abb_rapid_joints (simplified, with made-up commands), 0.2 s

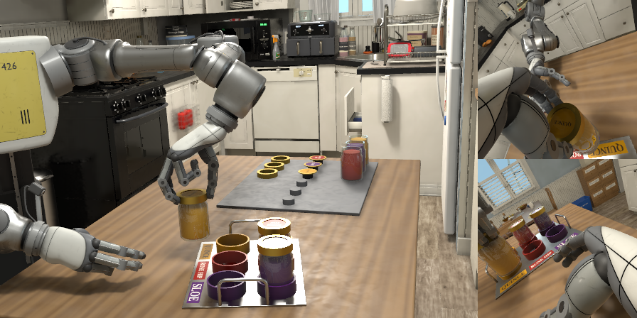R joints 44 33 -67 100 17 -22 111, 624 100 44, -12 88 -47, 99 13 0, 78, tips 11 5 134, 26 98 135, 7 99 135, -11 44 68. L joints 75 59 -66 82 126 -79 -74, 654 242 140, 0 -1 -100, 33 94 -1, 51, tips 13 -17 134, 26 -85 135, 7 -83 135, -11 -47 60. Torso joints 753. Base. Camera 1614 -246 484, -82 51 -25, 54 84 -6
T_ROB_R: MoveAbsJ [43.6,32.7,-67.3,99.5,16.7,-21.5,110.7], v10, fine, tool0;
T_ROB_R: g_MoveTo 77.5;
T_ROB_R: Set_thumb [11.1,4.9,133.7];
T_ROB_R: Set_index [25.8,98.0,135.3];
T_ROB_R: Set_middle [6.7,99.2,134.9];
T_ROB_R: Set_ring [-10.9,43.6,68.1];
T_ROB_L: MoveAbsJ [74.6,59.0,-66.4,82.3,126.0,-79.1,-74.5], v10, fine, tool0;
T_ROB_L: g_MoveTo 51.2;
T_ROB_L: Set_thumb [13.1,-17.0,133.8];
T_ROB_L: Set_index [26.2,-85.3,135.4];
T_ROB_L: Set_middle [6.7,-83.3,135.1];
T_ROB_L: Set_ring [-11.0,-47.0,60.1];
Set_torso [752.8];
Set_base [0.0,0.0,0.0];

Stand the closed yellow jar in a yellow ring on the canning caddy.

T_ROB_R: MoveAbsJ [43.5,33.0,-67.4,99.6,16.8,-21.2,110.6], v10, fine, tool0;
T_ROB_R: g_MoveTo 76.7;
T_ROB_R: Set_thumb [11.0,4.4,133.6];
T_ROB_R: Set_index [25.8,97.3,135.4];
T_ROB_R: Set_middle [6.7,97.2,134.9];
T_ROB_R: Set_ring [-10.9,43.9,70.3];
T_ROB_L: MoveAbsJ [74.5,60.4,-66.2,74.8,125.8,-79.2,-74.2], v300, fine, tool0;
T_ROB_L: g_MoveTo 36.4;
T_ROB_L: Set_thumb [14.1,-56.0,122.8];
T_ROB_L: Set_index [23.6,-65.0,131.4];
T_ROB_L: Set_middle [6.7,-68.1,130.9];
T_ROB_L: Set_ring [-11.0,-46.4,60.0];
Set_torso [754.0];
